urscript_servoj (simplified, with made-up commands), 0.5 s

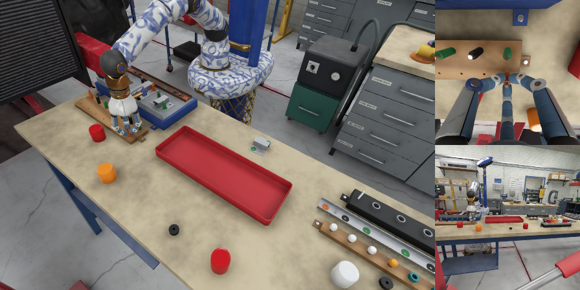R joints -17 50 -19 68 13 62 -61, 645 61 7, 3 -4 -100, 50 86 -2, 9, tips 0 -13 147, 10 5 146, -12 6 147. Torso joints 539. Base. Camera 999 683 611, -58 -39 -71, -60 80 5
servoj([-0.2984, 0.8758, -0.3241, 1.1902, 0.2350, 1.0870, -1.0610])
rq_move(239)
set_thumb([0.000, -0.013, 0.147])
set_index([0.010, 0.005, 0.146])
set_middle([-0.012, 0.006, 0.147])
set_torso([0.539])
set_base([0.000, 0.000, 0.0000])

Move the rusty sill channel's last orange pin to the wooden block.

servoj([-0.3101, 0.8675, -0.3465, 1.1827, 0.2495, 1.1074, -1.0688])
rq_move(202)
set_thumb([0.000, -0.025, 0.146])
set_index([0.021, 0.012, 0.147])
set_middle([-0.022, 0.012, 0.146])
set_base([0.000, 0.000, -0.0001])
